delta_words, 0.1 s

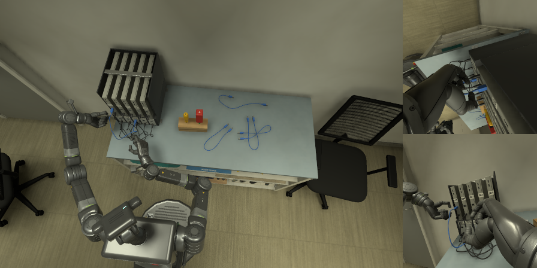R -398 1164 392, -79 39 48, 25 -51 82, 12, tips 17 28 106, 18 66 107, 6 44 75, -10 40 66, -21 39 60. L -536 1157 559, 91 21 36, 22 -98 1, 11, tips 18 -28 106, 18 -66 108, 6 -43 74, -10 -40 66, -21 -39 60. Base. Camera 1354, 1 93 36, 100 -1 0

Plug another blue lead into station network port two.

R right 0 close 1t500500500i500500500m500500500r500500500l500500500 L left 20 up 5 near 39 tipaway 6 cw 6 tipleft 4 open 1t500500500i500500500m501500500r500500500l500500500 B500500500
